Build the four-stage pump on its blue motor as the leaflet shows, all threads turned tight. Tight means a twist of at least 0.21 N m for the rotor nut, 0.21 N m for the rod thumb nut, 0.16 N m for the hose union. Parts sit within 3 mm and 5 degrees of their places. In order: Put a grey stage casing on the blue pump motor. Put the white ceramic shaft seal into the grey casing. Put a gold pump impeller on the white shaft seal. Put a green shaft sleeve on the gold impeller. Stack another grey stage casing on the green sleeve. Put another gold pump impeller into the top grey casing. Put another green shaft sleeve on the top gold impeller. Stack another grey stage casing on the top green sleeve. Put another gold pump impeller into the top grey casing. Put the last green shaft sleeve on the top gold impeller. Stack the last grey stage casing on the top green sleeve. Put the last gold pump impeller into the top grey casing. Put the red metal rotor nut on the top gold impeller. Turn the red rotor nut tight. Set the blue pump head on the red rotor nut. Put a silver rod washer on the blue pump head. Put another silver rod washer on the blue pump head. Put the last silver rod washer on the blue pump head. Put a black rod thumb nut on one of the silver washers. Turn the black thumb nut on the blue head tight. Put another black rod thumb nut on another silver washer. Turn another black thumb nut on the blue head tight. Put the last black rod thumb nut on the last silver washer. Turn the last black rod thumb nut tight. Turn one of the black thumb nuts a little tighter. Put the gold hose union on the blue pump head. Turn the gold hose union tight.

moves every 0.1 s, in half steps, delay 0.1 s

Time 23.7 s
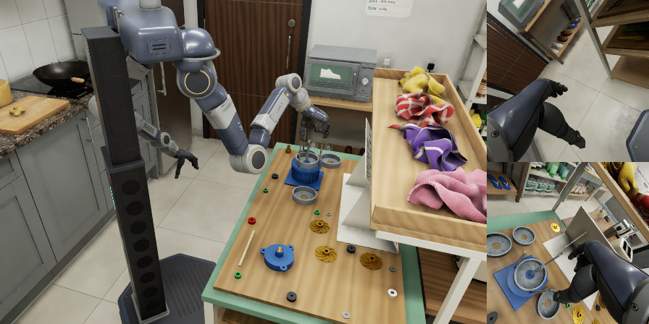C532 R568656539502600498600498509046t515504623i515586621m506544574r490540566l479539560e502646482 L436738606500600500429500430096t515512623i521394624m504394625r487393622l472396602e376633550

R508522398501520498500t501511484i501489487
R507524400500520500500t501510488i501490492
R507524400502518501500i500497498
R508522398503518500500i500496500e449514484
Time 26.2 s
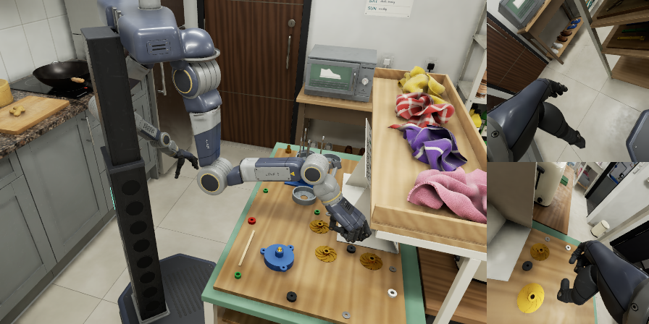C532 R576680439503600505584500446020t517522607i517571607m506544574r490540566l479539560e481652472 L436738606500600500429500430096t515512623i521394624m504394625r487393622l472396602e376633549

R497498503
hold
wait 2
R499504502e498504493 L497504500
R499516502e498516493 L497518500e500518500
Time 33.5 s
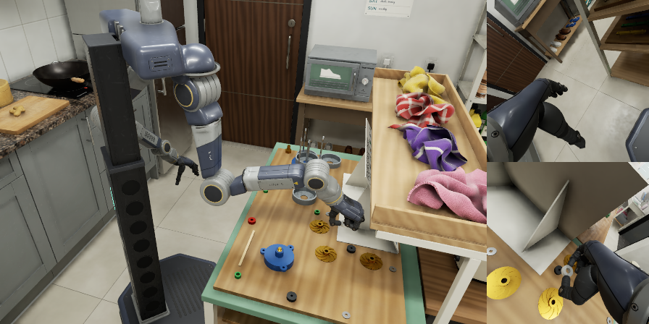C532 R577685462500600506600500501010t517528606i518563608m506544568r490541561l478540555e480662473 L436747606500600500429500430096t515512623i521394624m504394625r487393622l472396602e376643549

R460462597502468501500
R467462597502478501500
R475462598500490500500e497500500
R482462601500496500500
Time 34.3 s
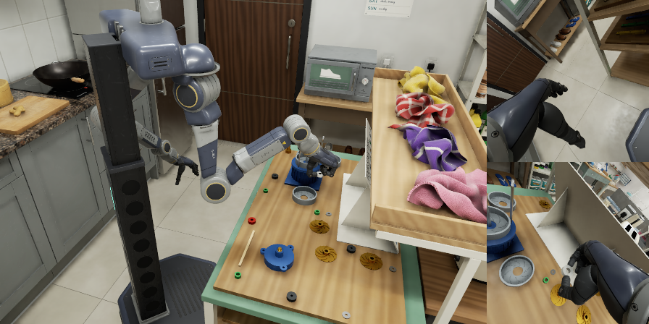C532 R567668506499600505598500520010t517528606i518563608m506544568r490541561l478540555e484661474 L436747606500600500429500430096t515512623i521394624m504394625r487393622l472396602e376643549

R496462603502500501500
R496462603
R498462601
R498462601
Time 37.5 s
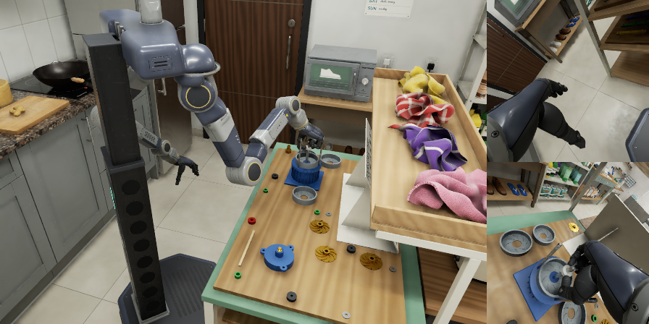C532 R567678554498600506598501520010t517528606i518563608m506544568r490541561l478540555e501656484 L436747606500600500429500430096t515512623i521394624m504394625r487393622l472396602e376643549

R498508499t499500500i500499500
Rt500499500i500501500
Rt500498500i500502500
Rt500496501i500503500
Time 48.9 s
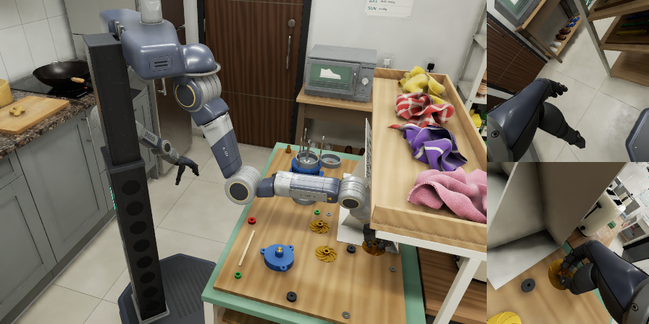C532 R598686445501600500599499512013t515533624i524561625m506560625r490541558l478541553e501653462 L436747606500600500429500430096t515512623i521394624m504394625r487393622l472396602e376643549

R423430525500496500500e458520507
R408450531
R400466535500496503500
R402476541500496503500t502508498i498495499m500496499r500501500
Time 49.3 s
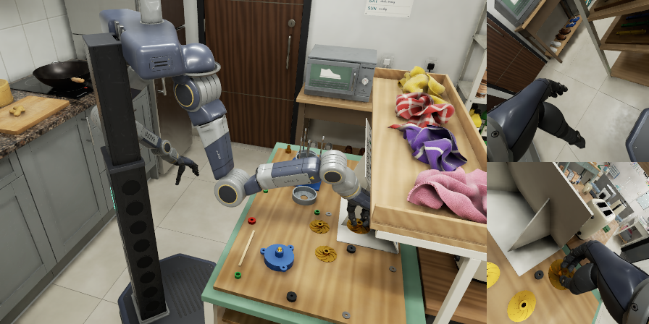C532 R581673450501600499599499514013t515533624i524561625m506560625r490541558l478541553e489658466 L436747606500600500429500430096t515512623i521394624m504394625r487393622l472396602e376643549

R406478550502496501500
R417478564502496501500
R431476578500494503500
R451474592
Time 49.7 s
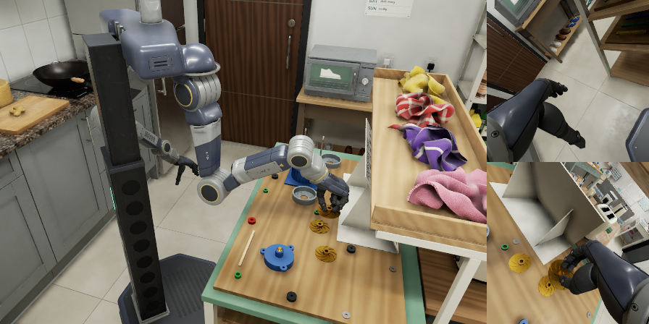C532 R563667462501600499599499517013t516532624i524561626m506560625r490542558l478541553e477662475 L436747606500600500429500430096t515512623i521394624m504394625r487393622l472396602e377643549

R471474600500496500500
R490474605500496500500
R502474605500496500500
R510474606500496500500
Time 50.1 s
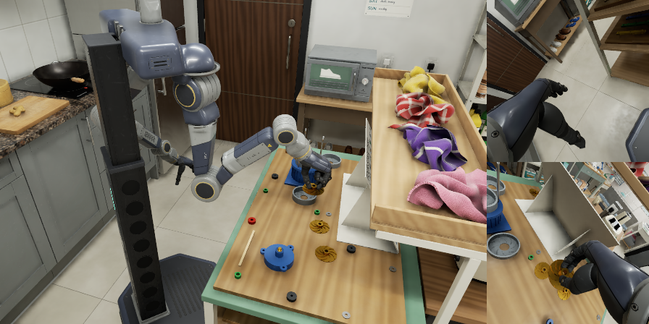C532 R558662484501600499598500520013t516532624i524561626m506560625r490542558l478541553e477662477 L436747606500600500429500430096t515512623i521394624m504394625r487393622l472396602e376643549

R511474604502496501500
R511474604502496501500e563488489
R512474603500496500500
R511474601
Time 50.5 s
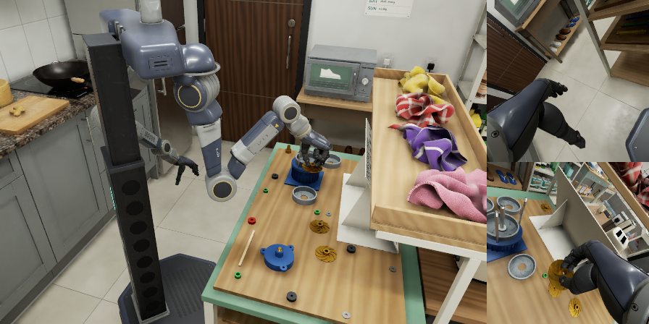C532 R560656508500600498597500522013t516532624i524561626m506560625r490542558l478541553e490660475 L436747606500600500429500430096t515512623i521394624m504394625r487393622l472396602e376643549

R509474603500496500500
R511474604
R511474604501496498500
R509472603
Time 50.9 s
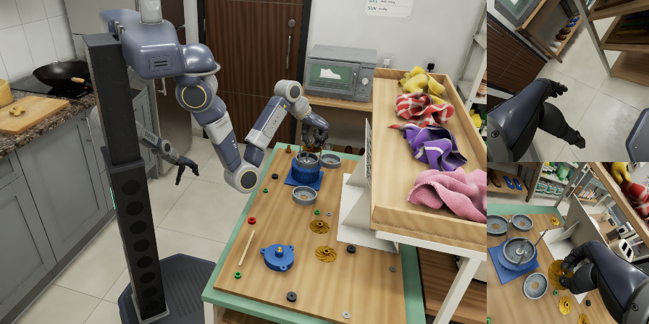C532 R563651531500600498597500525013t516532624i524561626m506560625r490542558l478541553e506653482 L436747606500600500429500430096t515512623i521394624m504394625r487393622l472396602e376643549

R507476599500496500500
R507494583
R507512565503498500500
R504532539t500508498e499500507
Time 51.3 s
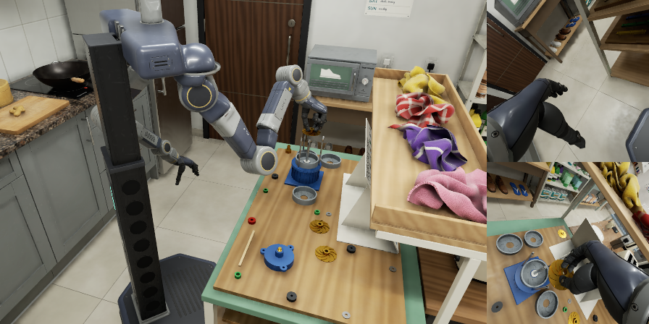C532 R566649551500600497596501527013t516532624i524561626m506560625r490542558l478541553e515647491 L436747606500600500429500430096t515512623i521394624m504394625r487393622l472396602e376643549

R500542518
R498540506
R497530500
R498516499
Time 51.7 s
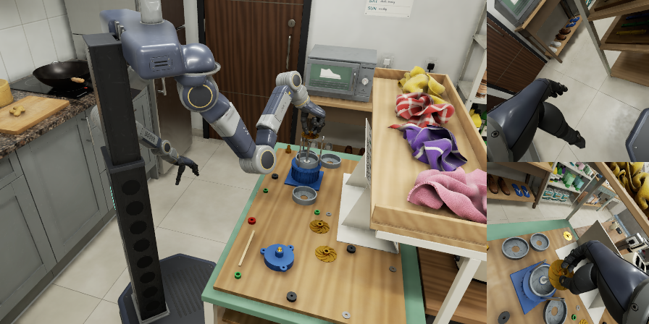C532 R566657555500600499596500527013t515532624i523560626m506560625r490542558l478541553e511650490 L436747606500600500429500430096t515512623i521394624m504394625r487393622l472396602e376643549

hold
hold
hold
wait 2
R498498496
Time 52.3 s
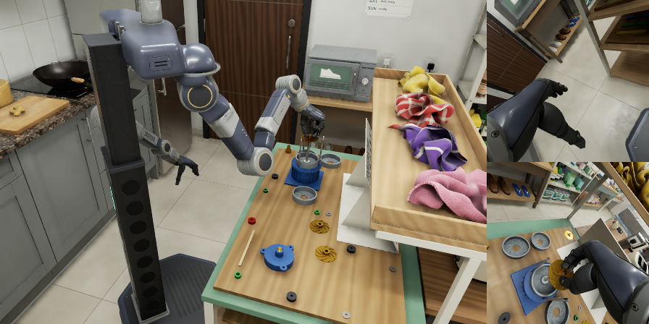C532 R566658555500600499596500527013t515532624i523560626m506560625r490542558l478541553e511650490 L436747606500600500429500430096t515512623i521394624m504394625r487393622l472396602e376643549

hold
hold
hold
R498502499
R498506499501500498500
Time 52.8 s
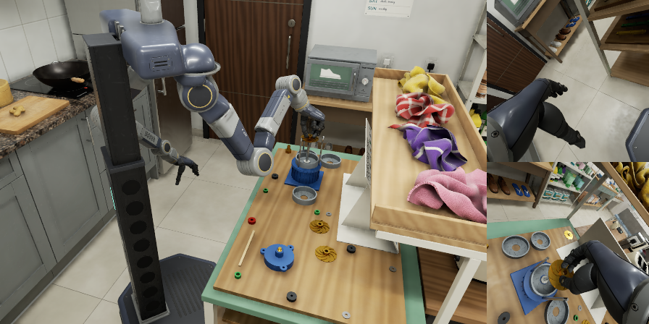C532 R566659555500600499596500527013t515532624i523560626m506560625r490542558l478541553e511650490 L436747606500600500429500430096t515512623i521394624m504394625r487393622l472396602e376643549

R500510497
R498514499
R498520499
R498526499
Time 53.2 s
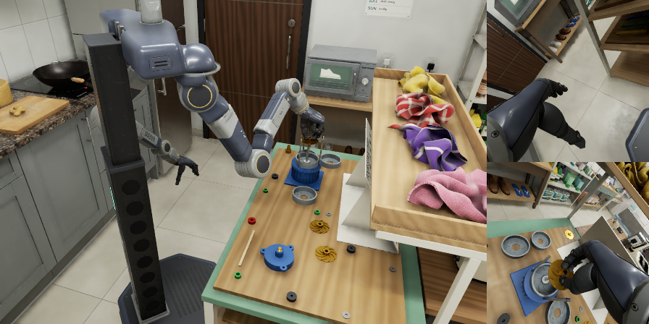C532 R566662555501600499596499527013t515532624i523560626m506560625r490542558l478541553e509652489 L436747606500600500429500430096t515512623i521394624m504394625r487393622l472396602e376643549

R498536499
R498546499
R498550499
R498550499
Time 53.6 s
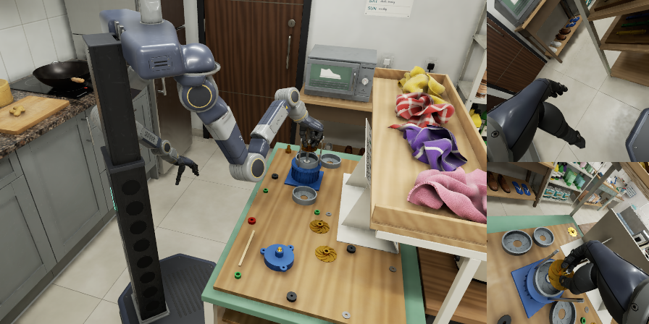C532 R566672555501600499596500527013t515532624i523560626m506560625r490542558l478541553e504654487 L436747606500600500429500430096t515512623i521394624m504394625r487393622l472396602e376643549

R498548499
R498544499
R498532499
R498518499t500506499i500496499m500498499
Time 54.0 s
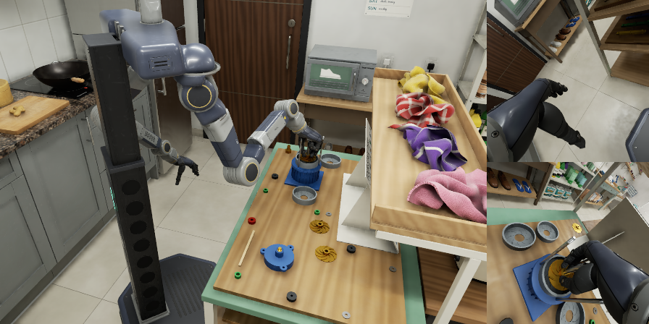C532 R566681555501600499596500527013t515532624i523560626m506560625r490542558l478541553e500657486 L436747606500600500429500430096t515512623i521394624m504394625r487393622l472396602e376643549

R498508499t500502500i500499500m500499500
Rt500499500i500501500m500501500
Rt500498500i499502500m500502500
Rt500497500i499504500m500504500
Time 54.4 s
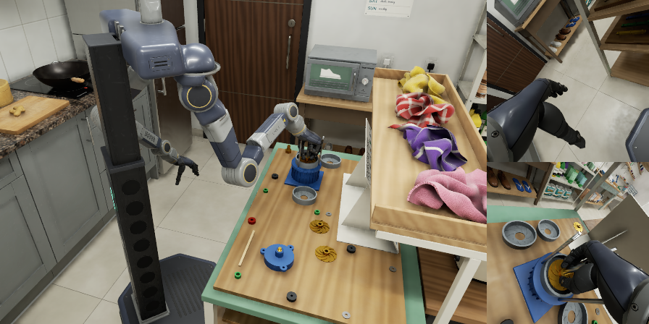C532 R566683555501600499596499527016t515531625i524562626m506561626r490542558l478541553e499657486 L436747606500600500429500430096t515512623i521394624m504394625r487393622l472396602e376643549

Rt500495500i500507500m500507500r500500501l500500501
Rr500499504
Rl501497503
Rr500500504l501498504
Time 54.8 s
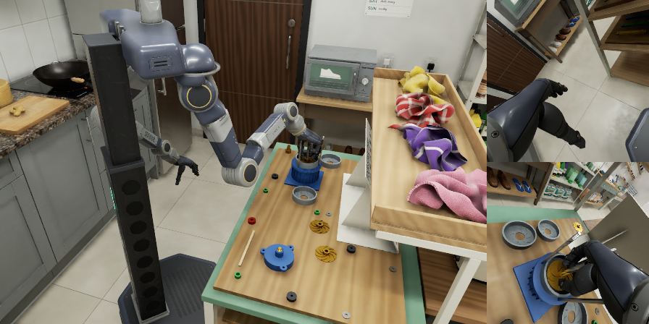C532 R566683555501600499596499527027t515526625i524568626m506568626r490541561l478540554e499657486 L436747606500600500429500430096t515512623i521394624m504394625r487393622l472396602e376643549

Rr500501503
Ri500499500r500500502l500500502
Rr500500502l500500502
hold
Rr500499502l500500502
hold
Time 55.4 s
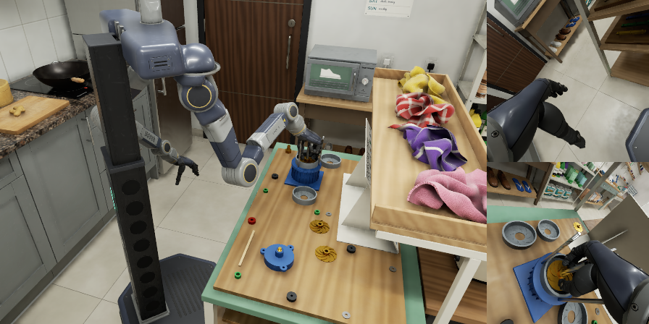C532 R566683555501600499596499527027t515526625i524568626m506568626r490541565l479539559e499657486 L436747606500600500429500430096t515512623i521394624m504394625r487393622l472396602e376643549

R498496499
R498484499
R498468499
R498440499
R498416499e542478508
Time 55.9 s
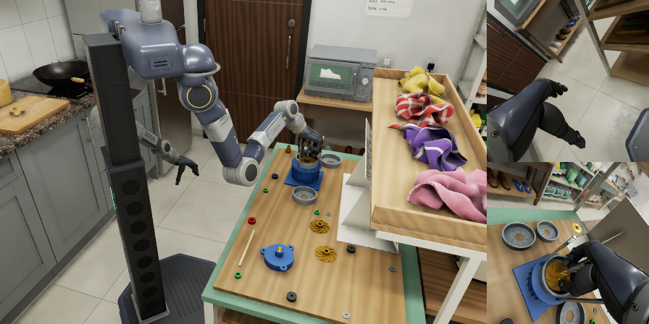C532 R566678555501600499596500527027t515526625i524568626m506568626r490540566l479539560e502656487 L436747606500600500429500430096t515512623i521394624m504394625r487393622l472396602e376643549

R500400497
R499400492
R499420476500494500500
R502448453500486500500t500502500i500499500m500498500
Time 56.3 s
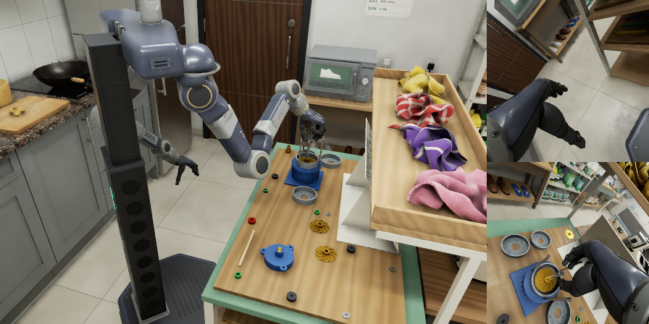C532 R566657554501600499596499528027t515526625i524567626m506568626r490540566l479539560e511650489 L436747606500600500429500430096t515512623i521394624m504394625r487393622l472396602e376643549

R505474421500478500500
R505496399500474503500
R506520394500470503500
R504540400500468500500
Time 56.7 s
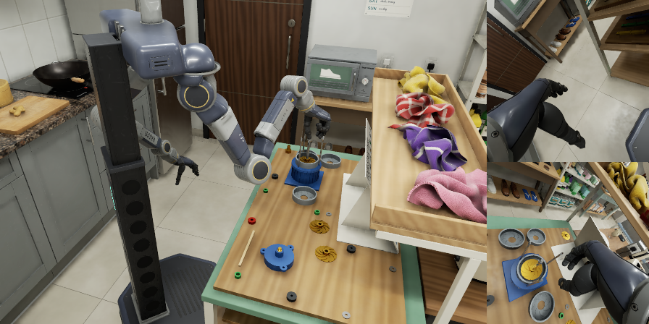C532 R568653536500600500590500544024t515528625i524567626m506566626r490540566l479539560e505654479 L436747606500600500429500430096t515512623i521394624m504394625r487393622l472396602e376643550

R502560414500468500500
R504578428500470500500
R503588436500470500500
R502592440498470499500
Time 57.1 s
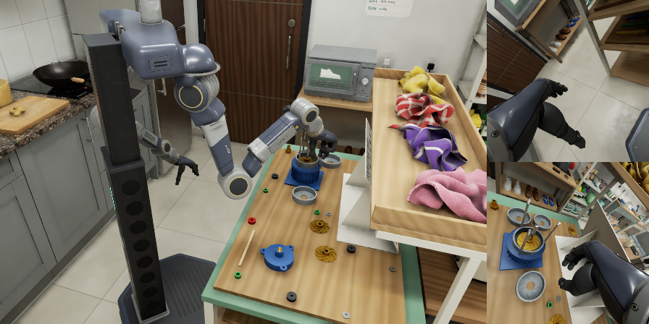C532 R569668518500600500577500564024t515528625i524567626m506566626r490540566l479539560e490660474 L436747606500600500429500430096t515512623i521394624m504394625r487393622l472396602e376643549

R502592440498470499500
R501592442500472500500
R502588447500474500500
R502580453498476499500e497498487
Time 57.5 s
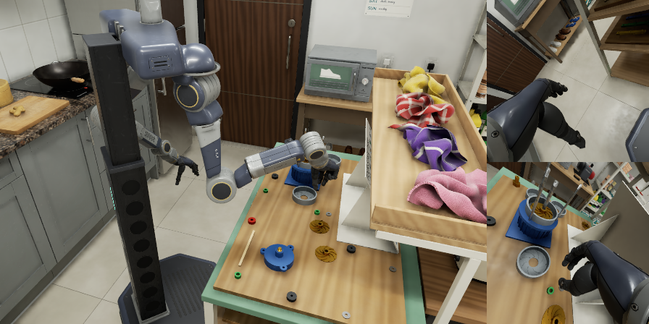C532 R569688505500600501562500579024t515528625i524567626m506566626r490540566l479539560e484661473 L436747606500600500429500430096t515512623i521394624m504394625r487393622l472396602e376643549

R500558472498484499500
R499536489
R498518499
hold
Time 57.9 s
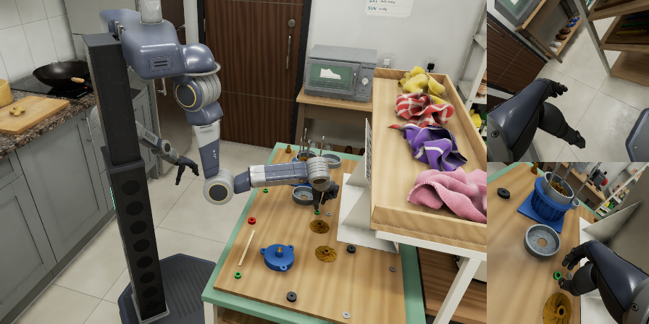C532 R570700500500600500554500584024t515528625i524567626m506566626r490540566l479539560e483661472 L436747606500600500429500430096t515512623i521394624m504394625r487393622l472396602e376643550

hold
hold
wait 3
R499498502
hold
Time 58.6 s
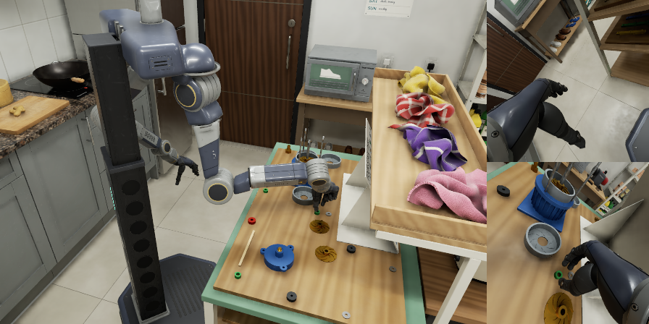C532 R570700500500600500554500584024t515528625i524567626m506566626r490540566l479539560e483661472 L436747606500600500429500430096t515512623i521394624m504394625r487393622l472396602e376643550

hold
hold
R497506500
R497514500
R497520500
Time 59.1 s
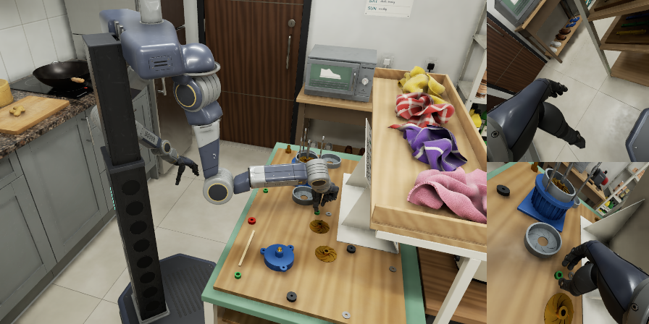C532 R570702500500600500554500584024t515528625i524567626m506566626r490540566l479539560e483661473 L436747606500600500429500430096t515512623i521394624m504394625r487393622l472396602e376643549

R498524499
R498522499
R496516499
hold
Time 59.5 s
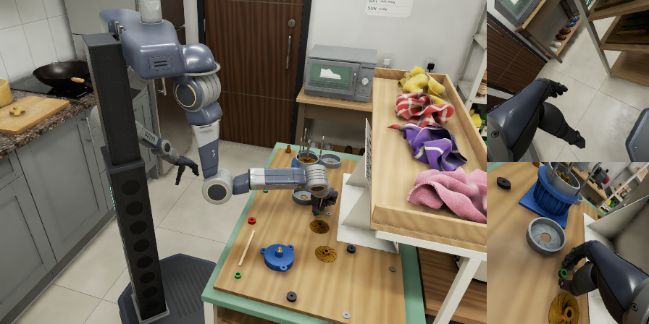C532 R569707500500600500554500584024t515528625i524567626m506566626r490540566l479539560e482661473 L436747606500600500429500430096t515512623i521394624m504394625r487393622l472396602e376643549

R498500499499500502500
Rt500505500i500494500m500495500
Rt500506500i500493500m500494500
Rt500506500i500493500m500494500
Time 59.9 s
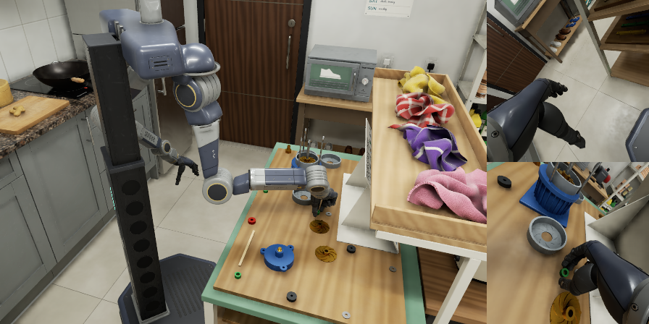C532 R569707500500600499554501584019t515530625i524564626m506564626r490540566l479539560e482661473 L436747606500600500429500430096t515512623i521394624m504394625r487393622l472396602e376643549

Rt500506499i500492499m500494499
Rt500501499i500494499m500494499
Rt501506499i499496499m500498499
Rt501509498m500499499r500500497l501500498
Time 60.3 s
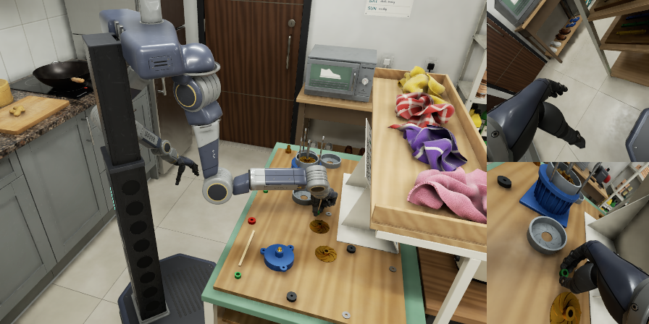C532 R569707500500600499554501584012t515531625i524558626m506558626r490540566l479539560e482661473 L436747606500600500429500430096t515512623i521394624m504394625r487393622l472396602e376643550

Ri499498499l501500497
Rt501508498m500498499r500500497
Rt501507498r500500497l500500497
hold
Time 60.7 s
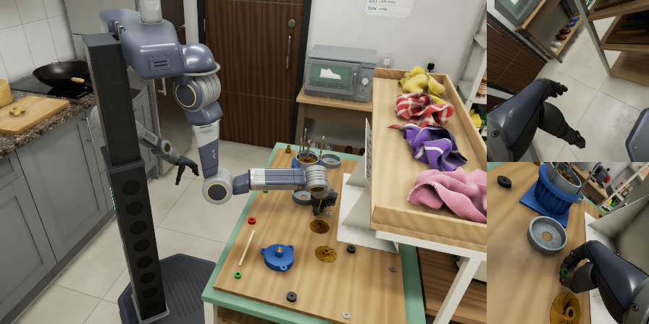C532 R569707500499600499554501584011t515533625i524559626m507560626r490540562l479539556e482661473 L436747606500600500429500430096t515512623i521394624m504394625r487393622l472396602e376643550

hold
R499488502i499496498r500501498l500501499
R499470502
R499444502
R497422503
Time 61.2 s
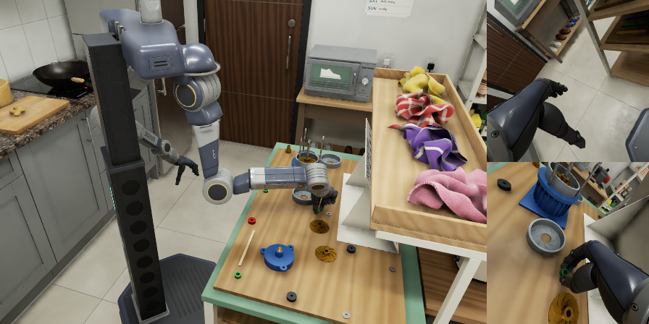C532 R569702500499600499554501584011t515533625i524559626m507560626r491541560l479540554e483661472 L436747606500600500429500430096t515512623i521394624m504394625r487393622l472396602e376643549

R498408512
R498402522500502500500
R496406533500508500500
R496412543500518500500
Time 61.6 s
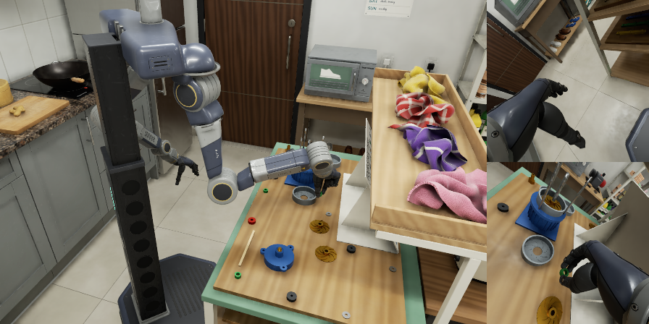C532 R569682504500600499555501583011t515533625i524559625m507560626r491541560l479540554e489660471 L436747606500600500429500430096t515512623i521394624m504394625r487393622l472396602e376643549

R494418555500526500500
R494424565500532500500
R494430575500534500500e543486507
R493434579500534500500
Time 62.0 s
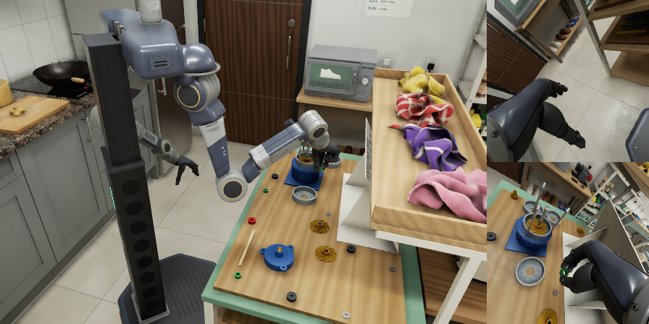C532 R569665516500600499571501570011t515533625i524559625m507560626r491541560l479540554e496657473 L436747606500600500429500430096t515512623i521394624m504394625r487393622l472396602e376643549

R493436582500534500500
R493438585501534498500
R493442587501534498500
R492452589501532498500
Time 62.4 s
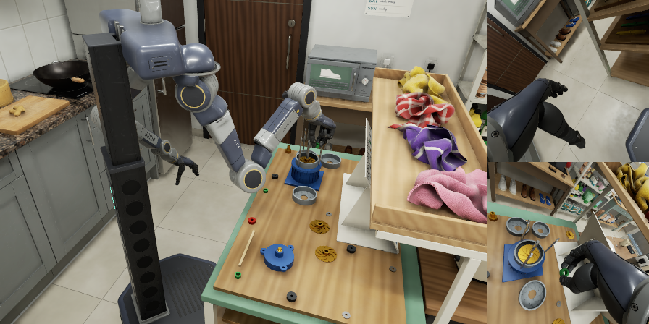C532 R568651535500600499587500550011t515533625i524559625m507560626r491541560l479540554e510651480 L436747606500600500429500430096t515512623i521394624m504394625r487393622l472396602e376643549

R490474585500530500500
R491496575500528500500
R494516552501518498500
R497530529501510498500
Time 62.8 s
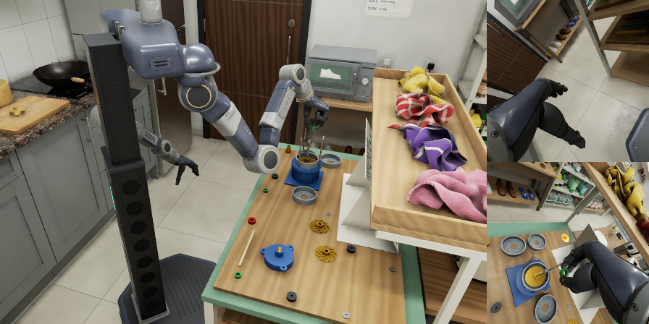C532 R566647553500600498595500530011t515533625i524559625m507560626r491541560l479540554e516646491 L436747606500600500429500430096t515512623i521394624m504394625r487393622l472396602e376643549

R498542512500504500500
R497546503
R498540499
R498530499
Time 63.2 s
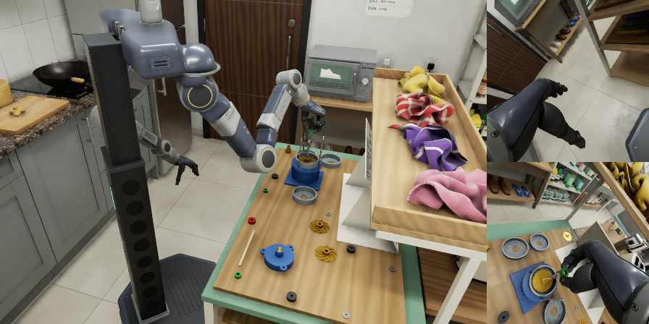C532 R566656555500600498596500528011t515533625i524559625m507560626r491541560l479540554e512649490 L436747606500600500429500430096t515512623i521394624m504394625r487393622l472396602e376643549

R498516499
hold
hold
hold
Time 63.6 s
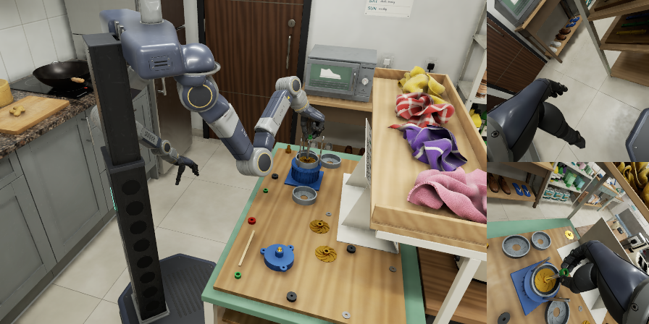C532 R566659555500600498596500528011t515533625i524559625m507560626r491541560l479540554e511650490 L436747606500600500429500430096t515512623i521394624m504394625r487393622l472396602e376643549

hold
R497500497t502507498i500496499m499496498r499501499l500501499
hold
R497506497e501500493
R497510497
R500514497
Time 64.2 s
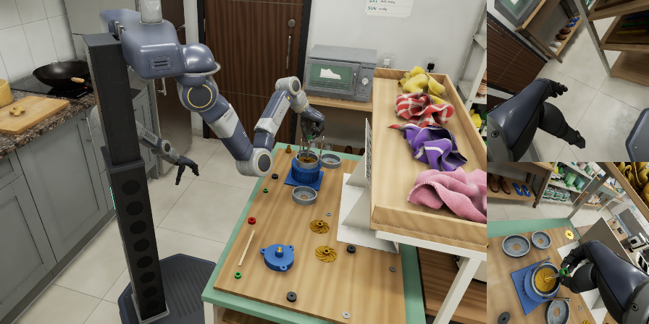C532 R566661555500600498596500528010t516534625i525560626m506559625r490542559l478541553e510651489 L436747606500600500429500430096t515512623i521394624m504394625r487393622l472396602e376643549

R498520499t500506498m500498499
R498532499
R498542499
R498548499
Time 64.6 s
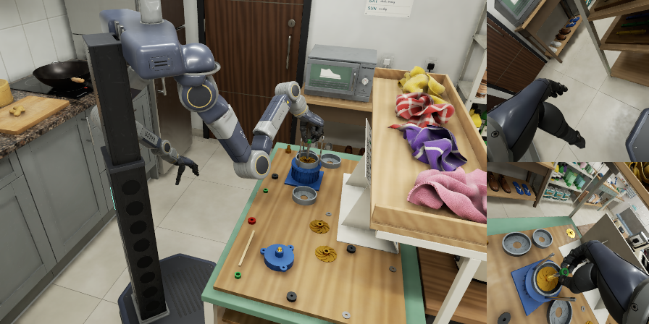C532 R566666555500600498596500528010t516534624i525560626m506559625r490542559l478541553e507653487 L436747606500600500429500430096t515512623i521394624m504394625r487393622l472396602e376643549

R498550499
R498550499
R498546499
R498534499
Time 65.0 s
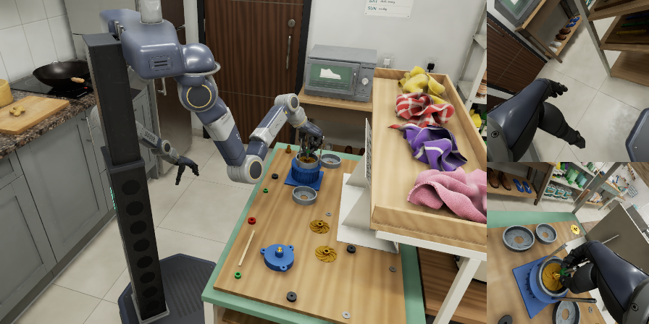C532 R566678555500600498596500528010t515534624i525560626m506559625r490542559l478541553e502656486 L436747606500600500429500430096t515512623i521394624m504394625r487393622l472396602e376643549

R498520499t500505499i499496499m500499500
R498508499t500502500i500499500
Rt500499500i500501500m500501500
Rt500498500i500502500m500502500
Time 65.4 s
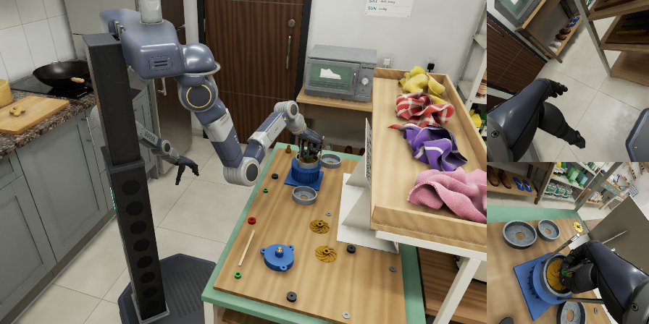C532 R566682555500600498596500528011t515533625i525560626m506559625r490542559l478541553e500656486 L436747606500600500429500430096t515512623i521394624m504394625r487393622l472396602e376643549

Rt500497500i500504500m500504500
Rt500496500i500505500m500505500
Rt500496500i499505500r500499503l500500502
Rm500503500r500499505
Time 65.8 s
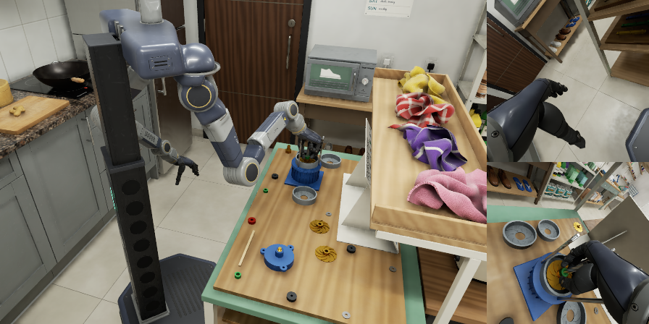C532 R566682555500600498596500528020t515530625i525565626m506564625r490542559l478541553e500656486 L436747606500600500429500430096t515512623i521394624m504394625r487393622l472396602e376643549

Rl501498503
Rm501501500r500499504l501498503
Rr500500502l501499503
Rr500500502
